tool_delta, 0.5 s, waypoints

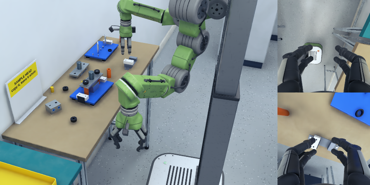R -56 864 1660, 0 100 1, -9 -1 100, 42, tips 18 -29 147, 18 29 147, -18 29 147, -18 -29 146. L -18 850 892, 0 100 0, -99 0 17, 60, tips 18 38 147, 18 -38 147, -18 -38 147, -18 38 147. Base. Camera 1836, 1 57 82, 100 -2 0

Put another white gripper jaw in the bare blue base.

R484464519501500549500t500500500i500500500m500500500r500500501 L500500500500500500501i500500500m500500500r500500500 B500500500
